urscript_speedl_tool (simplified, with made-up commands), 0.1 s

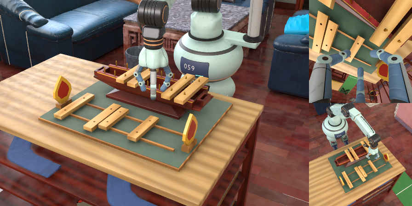R 1 557 1078, 1 100 1, 87 0 -50, 54, tips 0 -36 147, 30 17 146, -31 18 146. Base. Camera 711, 0 49 87, 100 -1 0

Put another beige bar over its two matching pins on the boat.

speedl(in_tool([-0.123, -0.018, 0.164, 0.00, 0.00, 0.00]), a=5)
rq_move(157)
set_thumb([0.000, 0.000, 0.000])
set_index([0.000, 0.000, 0.000])
set_middle([0.000, 0.000, 0.000])
set_base([0.000, 0.000, 0.00])
